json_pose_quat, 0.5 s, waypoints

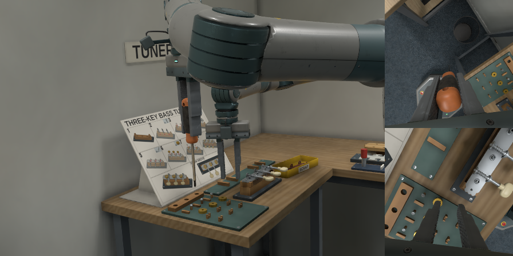R 559 11 87, -1 -1 -100, -97 -25 1, 34. L 502 350 300, -1 0 -100, 80 -59 0, 33. Base. Camera 66 1153 475, 47 -86 -19, -88 -46 -6
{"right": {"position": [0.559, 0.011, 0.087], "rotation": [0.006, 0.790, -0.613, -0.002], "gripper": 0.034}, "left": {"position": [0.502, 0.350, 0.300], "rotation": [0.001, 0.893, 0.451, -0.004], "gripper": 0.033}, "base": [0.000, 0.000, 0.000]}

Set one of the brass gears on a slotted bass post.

{"right": {"position": [0.583, 0.036, 0.044], "rotation": [0.000, 0.657, -0.754, 0.002]}, "left": {"rotation": [-0.001, 0.895, 0.447, -0.002], "gripper": 0.023}}
